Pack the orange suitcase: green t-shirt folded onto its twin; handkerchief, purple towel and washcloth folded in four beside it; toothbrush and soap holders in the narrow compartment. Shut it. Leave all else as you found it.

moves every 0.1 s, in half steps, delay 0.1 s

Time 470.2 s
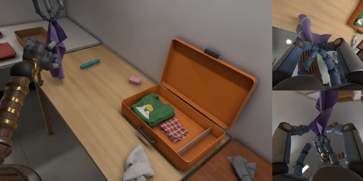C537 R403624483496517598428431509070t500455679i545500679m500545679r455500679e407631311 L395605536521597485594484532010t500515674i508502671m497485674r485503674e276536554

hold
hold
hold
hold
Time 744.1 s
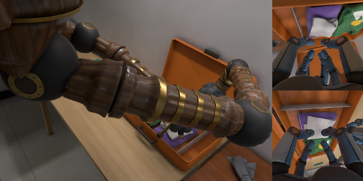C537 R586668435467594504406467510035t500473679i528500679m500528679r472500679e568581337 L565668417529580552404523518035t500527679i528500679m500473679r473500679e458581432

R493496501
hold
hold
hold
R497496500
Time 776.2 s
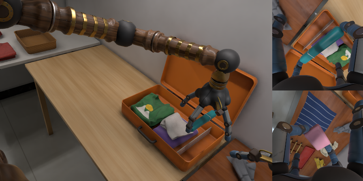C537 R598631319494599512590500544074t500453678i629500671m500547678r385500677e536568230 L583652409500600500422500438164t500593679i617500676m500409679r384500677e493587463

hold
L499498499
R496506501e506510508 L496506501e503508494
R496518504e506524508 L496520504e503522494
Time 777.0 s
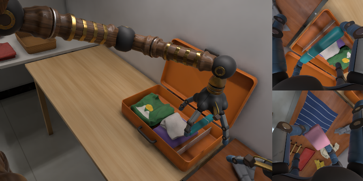C537 R597639320494599512590500544074t500453678i629500671m500547678r385500677e536575230 L583660409500600500422500438164t500593679i617500676m500409679r384500677e493594462

R496538501e504544507 L496538501e504542493
R496536501e504542507 L496538501e503540494
R496534501e504540507 L496536501e506538494
R496522501e506532506 L497524500e507532496
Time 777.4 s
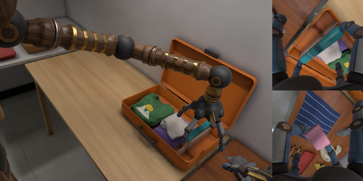C537 R597649320494599512590500544074t500453678i629500671m500547678r385500677e535585230 L583670409500600500422500438164t500593679i617500676m500409679r384500677e492604462

R499508501
hold
hold
R496498501
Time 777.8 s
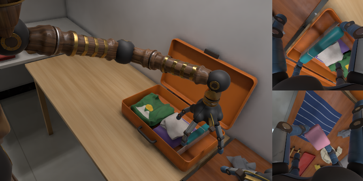C537 R598653320494599512590500544074t500453678i629500671m500547678r385500677e536589230 L583673409500600500422500438164t500593679i617500676m500409679r384500677e493608463

hold
L499500501
L501502504500500503500
L504504504497500506500
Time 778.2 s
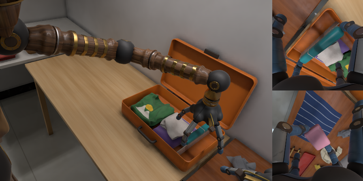C537 R598653320494599512590500544074t500453678i629500671m500547678r385500677e536589230 L583673409500600500422500438164t500593679i617500676m500409679r384500677e493608463

L508508506497500508500
L510514507497498511500
L510518507497498511500
Rm498483494 L507522507497500511500
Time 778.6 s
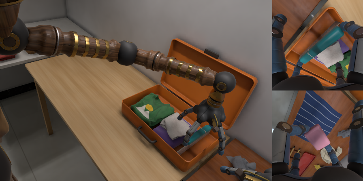C537 R598653320494599512590500544074t500453678i629500671m500547678r385500677e536589230 L585676410492600498422492437164t500593679i617500676m500409679r384500677e496607458

L503526503496500510500
L500530503499500507500
L499534501500500506500
L499534501499500504500
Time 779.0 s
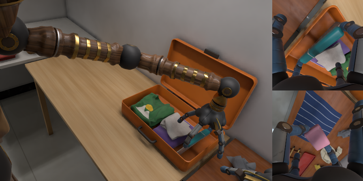C537 R598653320494599512590500544074t500453678i629500671m499547678r385500677e536589230 L586683410484599496423485438164t500593679i617500676m500409679r384500677e499608452

Rm501483494 L499528501499500504500
L497520503
hold
hold
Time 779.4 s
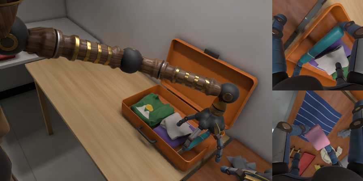C537 R598653320494599512590500544074t500453678i629500671m500547678r385500677e536589230 L586688411481598495424482438164t500593679i617500676m500409679r384500677e500610448

L496498501
L497502500
L497506500
L497508500
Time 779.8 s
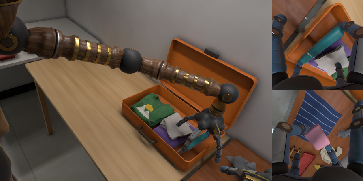C537 R598653320494599512590500544074t500453678i629500671m500547678r385500677e536589230 L586689410482598495424483438164t500593679i617500676m500409679r384500677e500610448

L497508500
L497508500
L496508501
L496508501501500501500e508494483
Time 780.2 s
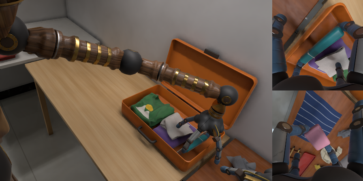C537 R598653320494599512590500544074t500453678i629500671m500547678r385500677e536589230 L586691410482598495424483438164t500593679i617500676m500409679r384500677e500611447

L496510501e511490483
L497508500e506498486
L496508501
L496508501
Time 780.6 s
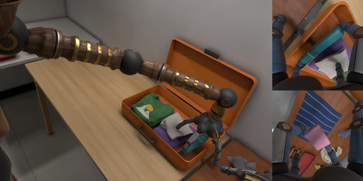C537 R598653320494599512590500544074t500453678i629500671m500547678r385500677e536589230 L586694410481598496424482438164t500593679i617500676m500409679r384500677e501610446

L497508500
L497510500
L497510500
L497508500
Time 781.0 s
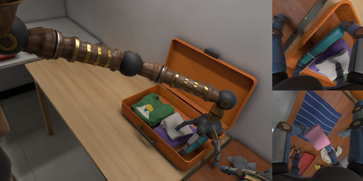C537 R598653320494599512590500544074t500453678i629500671m500547678r385500677e536589230 L586697410481598496424482437164t500593679i617500676m500409679r384500677e500612445

hold
L496500501
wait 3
Lt500486501i499500501
Lt500489501i505500498m500516501r494500497
Lt500497501i518500490m500504501r481500490
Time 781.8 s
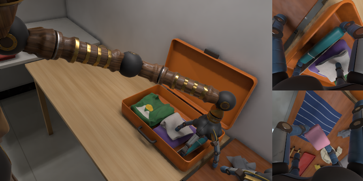C537 R598653320494599512590500544074t500453678i629500671m500547678r385500677e536589230 L586698410481598496424482438164t500593679i616500677m500409679r384500677e500612444

Lt500504500i521500487m500495500r480500489
Lt500505500i519500487m500493500r480500487
Lt500505499i514500489m500493499r486500490
Lt500502499i510500493r490500492
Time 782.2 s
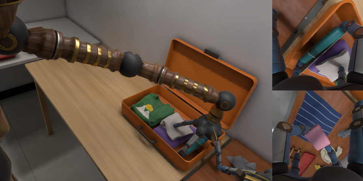C537 R598653320494599512590500544074t500453678i629500671m500547678r385500677e536589230 L586698410481598496424482438172t500597679i636500665m500405679r364500666e500612444

Lm500499500
Lt500499500
hold
hold
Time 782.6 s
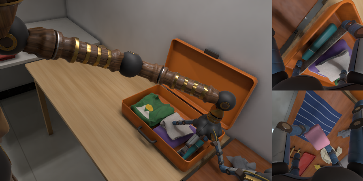C537 R598653320494599512590500544074t500453678i629500671m500547678r385500677e536589230 L586698410481598496424482438177t500598679i646500658m500402679r354500658e500612444

hold
L497498503t500499500
L500500506499500501500t500496501i499500501m500505501r501500500
L501502504t500498500i501500500m500502500r500500499
L501500504500500503500t500496500m500504500r499500499
L501500507500500503500m500503500
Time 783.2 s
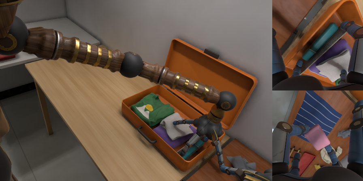C537 R598653320494599512590500544074t500453678i629500671m500547678r385500677e536589230 L587698411480598495424481438171t500595679i647500657m500405679r355500658e501612443

L501500504499500501500t500497500m500503500
L501500504499500501500t500498500m500504500
L501500507499500501500t500495500
L501500507499500501500t500497500i501500499m500504500
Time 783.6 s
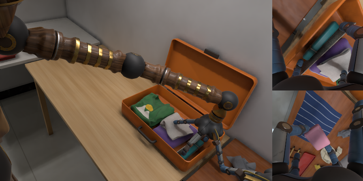C537 R598653320494599512590500544074t500453678i629500671m500547678r385500677e536589230 L588699412477597494424479438163t500591679i645500659m500409679r354500657e503611440

L500500506499500501500t500498500m500504500
L499500501t500498500m500504500
Lm500504500
L493498499t500497500
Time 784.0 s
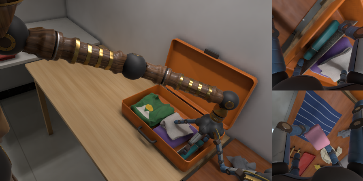C537 R598653320494599512590500544074t500453678i629500671m500547678r385500677e536589230 L589699412476597493425478438155t500588679i644500659m500413679r354500657e504610437

L490498499t500500501
L489498497t500495500i499500500m500508500r504500503
L489498494t500501500i502500498m500501500r501500500
L487498493t500495500i501500499m500508500r502500502
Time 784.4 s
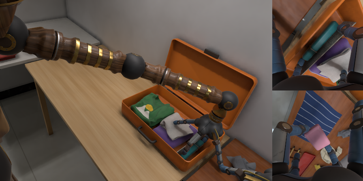C537 R598653320494599512590500544074t500453678i629500671m500547678r385500677e536589230 L587699412477597494425478438147t500584679i642500661m500418679r356500659e503611439

L487498493t500501500m500497500r498500498
L487498493i505500496r498500499
L486498492
L486500492
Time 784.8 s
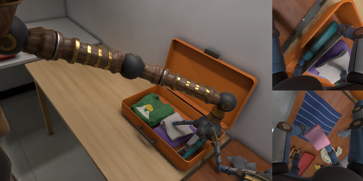C537 R598653320494599512590500544074t500453678i629500671m500547678r385500677e536589230 L585699410477597494425478438149t500585679i644500660m500416679r354500657e502612441

L486500494i501500499
L490498496
L492498497
hold
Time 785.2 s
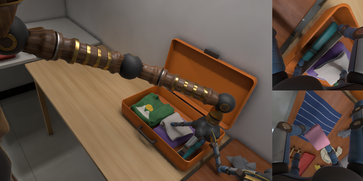C537 R598653320494599512590500544074t500453678i629500671m500547678r385500677e536589230 L584699408477597494425478438150t500585679i646500658m500415679r354500657e500614443

hold
hold
L500482503
L501464504
L503446506500500497500e508472508
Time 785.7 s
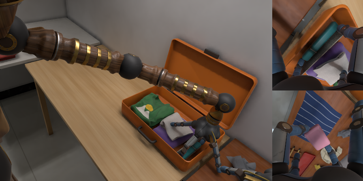C537 R598653320494599512590500544074t500453678i629500671m500547678r385500677e536589230 L584698408477597494425478438150t500585679i646500658m500415679r354500657e500614443

L500436506501500496500
L497430506501500493500
L496432504501500490500
L496444504501500490500
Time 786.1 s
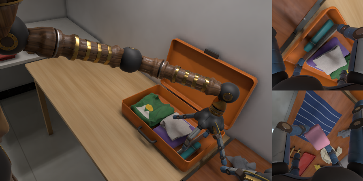C537 R598653320494599512590500544074t500453678i629500671m500547678r385500677e536589230 L584685409480598495424481438150t500585679i646500658m500415679r354500657e500609450

L494460503500500494500
L494478503500500497500
R497498500
hold
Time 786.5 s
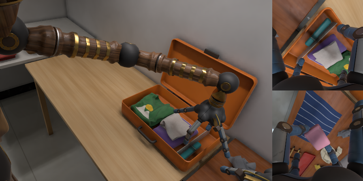C537 R598653320494599512590500544074t500453678i629500671m500547678r385500677e536589230 L584676410486599496423486438150t500585679i646500658m500415679r354500657e497607455

hold
R503496511500498497500 L492490506500500497500e500494506
R509496523501496496500 L484480510501500496500e493492518
R513496533501494496500 L480474517504500493500e487492527
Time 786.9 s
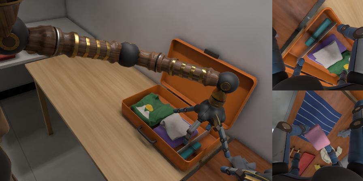C537 R598653320495599512590500544074t500453678i629500671m500546678r385500677e536589230 L584675410487599496423487438150t500585679i646500658m500415679r354500657e497607456

R516498541501492496500 L476470518504500490500
R521498549501492493500 L470462524506500489500
R524498558501490490500 L466456528507500487500
R524498564503490489500 L465452533507500487500
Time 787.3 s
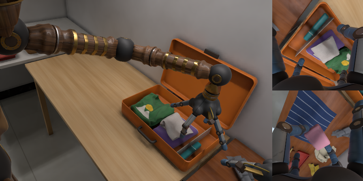C537 R603653329497599513587496549074t500453678i629500671m500546678r385500677e540589237 L579669415494600500422495437150t500585679i646500658m500415679r354500657e491606466

R521498566504490490500 L462452535508500486500
R520500568503492489500e524496555 L459452535508500486500e463486548
R514502571503494489500e524498558 L459454538508500486500
R510504572501494490500e520502557 L460456540508500489500
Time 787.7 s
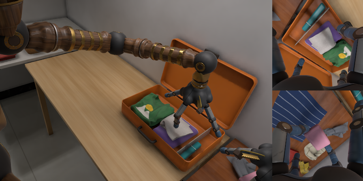C537 R609653343503599515582489556074t500453678i629500671m500546678r385500677e545589248 L572658422507600506422509438150t500585679i646500658m500415679r354500657e482604478

R506506574501494490500e518504558 L460460540508500489500
R501508575503494489500e517504557 L459460541508500489500e462460547
R499508578503494489500e514506557 L458462542508500492500e462448550
R496508578503492489500e514508559 L456462544508500492500e459464541
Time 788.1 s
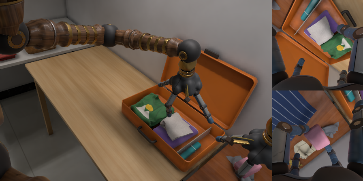C537 R611655360509598516579483559074t500453678i629500671m500546678r385500677e549589260 L564649432517598513424521439150t500585679i646500658m500415679r354500657e473599489

R494512576501492490500e511510559 L456464544508500492500e456482535
R493512575503494492500e509508559 L458464545510500490500e455486534
R493512575504494490500e507508558 L458466545510500490500e453484533
R494512574503494489500e506508559 L459466547508500492500
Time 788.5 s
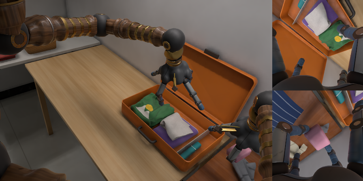C537 R611658378515597518574477563074t500453678i629500671m500546678r385500677e552590272 L555641442525595520426532441150t500585679i646500658m500415679r354500657e462593498

R492512574501494490500e504510564 L458466548508500492500
R490512578503494492500e503508568 L459466547508498489500
R490512581503494492500e501506572 L462466547508498489500
R487512581503494492500e499508572 L463466548510500490500
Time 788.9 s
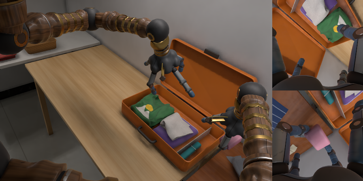C537 R610661395520596520569472566074t500453678i629500671m500546678r385500677e553591285 L546633453533591526429542443150t500585679i646500658m500415679r354500657e449589506

R485514581503494492500e496510572 L463466548510500490500
R487516575503494492500e492512565 L466464548511500489500
R490520564503494492500e492514562 L469464548511500489500
R493524547503496492500e492512545 L473468547510500487500
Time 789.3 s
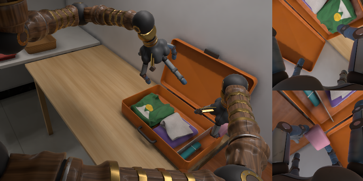C537 R608665414525594522564467569074t500453678i629500671m500546678r385500677e552592300 L538626465541586532433552447150t500585679i646500658m500415679r354500657e435586511

R496528530501496493500e492516534 L476472544508500489500
R499534518e490522527 L479474538508498492500
R500540511e489528525 L483478531507498493500
R500538506e490522518 L486482523506500494500
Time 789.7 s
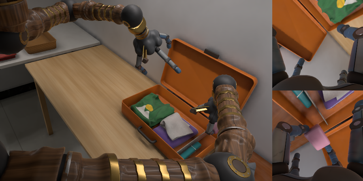C537 R608672422528593523561464571074t500453678i629500671m500546678r385500677e551595308 L533619476547579538438561450150t500585679i646500658m500415679r354500657e422584514

R499528501 L489486517504500496500
R499512499 L494492508
L497496500
hold
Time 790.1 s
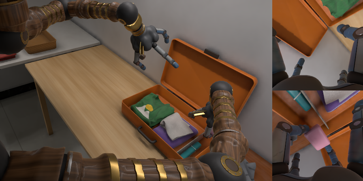C537 R608678424528593523561464571074t500453678i629500671m500546678r385500677e550599310 L532617480550577540440564452150t500585679i646500658m500415679r354500657e417584515

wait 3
R499498496 L499498496
R500498492 L500498494
hold
hold
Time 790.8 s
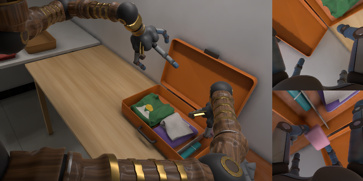C537 R608678423528593524561464571074t500453678i629500671m500546678r385500677e550599310 L532617480550577540440564452150t500585679i646500658m500415679r354500657e417584515

L499498496
hold
R499498499
R499504499
R497508497
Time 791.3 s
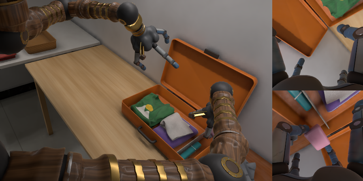C537 R608679423528593524561464571074t500453678i629500671m500546678r385500677e550599310 L532617480550577540440564452150t500585679i646500658m500415679r354500657e417584515

R497508497
R499508499
R499508499
R497508497m498483494
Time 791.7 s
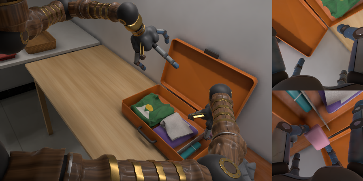C537 R608681423528593524561464571074t500453678i629500671m500546678r385500677e549600310 L532617480550577540440564452150t500585679i646500658m500415679r354500657e417584515

R497508497
R499508499
R499508499
R497508497
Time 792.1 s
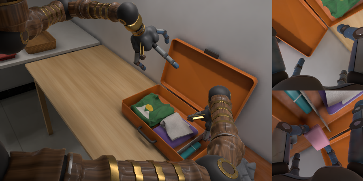C537 R608684423528593523561464571074t500453678i629500671m499546678r385500677e549602311 L532617480550577540440564452150t500585679i646500658m500415679r354500657e417584515

R497508497
R499508499
R499508499m501483494
R499508499
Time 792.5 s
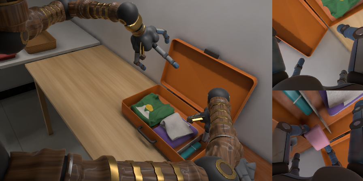C537 R608686423528593524561464571074t500453678i629500671m499546678r385500677e548603311 L532617480550577540440564452150t500585679i646500658m500415679r354500657e417584515

R499508499
R497508497
R497508497
R499508499e496502510
